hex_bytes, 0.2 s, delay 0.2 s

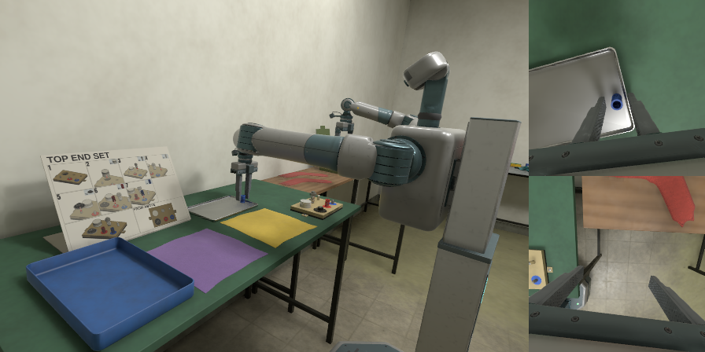R 454 216 1682, 0 100 0, 67 0 75, 128. L -68 417 1337, 0 100 0, 67 0 74, 44. Base. Camera 448, 2 23 97, 100 -8 0

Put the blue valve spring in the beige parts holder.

800800800800800800000800800800800800800EC3800800800
